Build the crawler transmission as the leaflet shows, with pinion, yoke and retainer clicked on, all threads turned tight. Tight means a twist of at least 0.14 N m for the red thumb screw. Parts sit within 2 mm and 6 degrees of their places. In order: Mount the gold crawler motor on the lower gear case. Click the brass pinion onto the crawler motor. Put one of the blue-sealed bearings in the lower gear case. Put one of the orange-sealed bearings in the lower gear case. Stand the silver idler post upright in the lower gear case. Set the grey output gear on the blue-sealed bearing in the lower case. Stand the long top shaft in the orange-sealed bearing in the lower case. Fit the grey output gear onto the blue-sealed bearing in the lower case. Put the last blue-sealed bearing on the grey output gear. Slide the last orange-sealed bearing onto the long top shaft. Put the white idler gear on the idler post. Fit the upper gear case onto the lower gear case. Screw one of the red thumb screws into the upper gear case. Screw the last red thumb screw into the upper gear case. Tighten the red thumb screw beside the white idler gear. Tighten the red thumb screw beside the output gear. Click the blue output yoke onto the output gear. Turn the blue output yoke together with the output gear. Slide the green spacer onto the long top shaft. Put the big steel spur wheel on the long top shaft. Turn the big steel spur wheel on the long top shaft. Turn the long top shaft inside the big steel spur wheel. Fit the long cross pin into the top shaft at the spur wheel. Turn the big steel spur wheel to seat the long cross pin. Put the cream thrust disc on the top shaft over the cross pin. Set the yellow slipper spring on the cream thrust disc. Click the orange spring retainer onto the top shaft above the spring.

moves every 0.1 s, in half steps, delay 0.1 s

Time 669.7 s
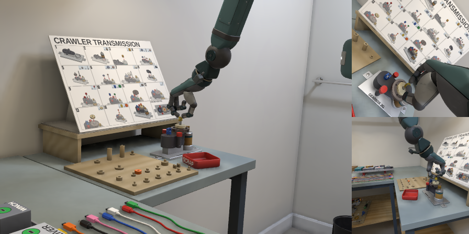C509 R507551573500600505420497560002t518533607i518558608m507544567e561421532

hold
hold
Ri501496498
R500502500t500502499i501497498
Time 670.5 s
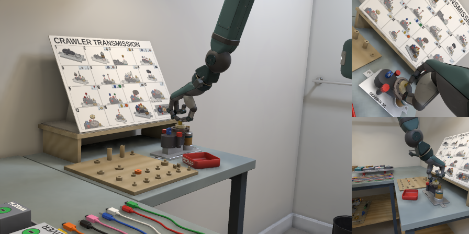C509 R507553573500600505420497561002t518533607i519558608m507544567e561421532

Rt500494501i499506500
Rt500494500i499508500m500500502
Rt500498499i499505500m500500505
Rm500500506
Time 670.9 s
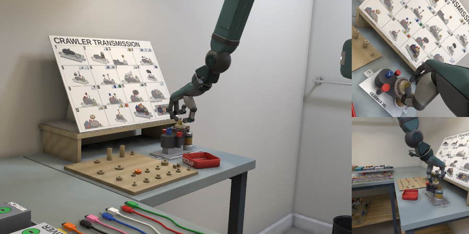C509 R507553573500600505420497561012t518527607i517564608m507544568e561422532

R499496498
R496484493500498500500m500500503
R492472481500496500500
R481476451500490500500
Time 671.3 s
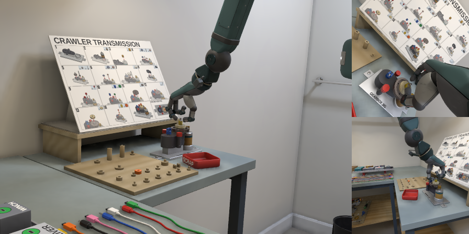C509 R507551572500600505420497560012t518528606i517566608m507543574e562419530

R468488419502482499500
R462500400502476499500
R458504393502474499500
R457506389502474499500
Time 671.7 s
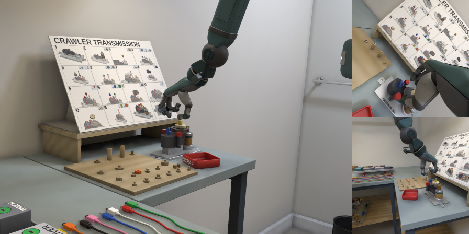C509 R501549556500600506413497549012t518528606i517566608m507543574e557417521

R457508389500474500500
R457512389500474500500
R457516389500474500500
R458528393500474500500
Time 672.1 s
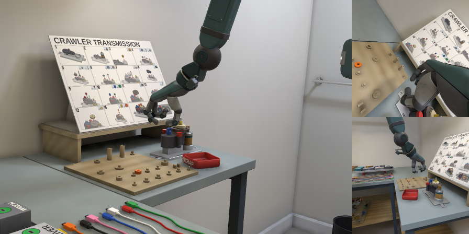C509 R492551534499600507405497532012t518528606i517566608m507543574e550418511

R460542396500476500500
R464556408500478500500
R471564420501482502500
R479558439501486502500
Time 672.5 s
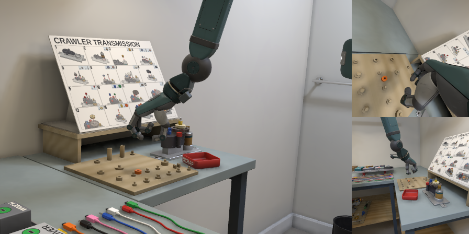C509 R484560515498600508401497516012t518528606i517566608m507543574e543427502

R485544456500490500500
R490528473500494500500
R493516483
R498508492
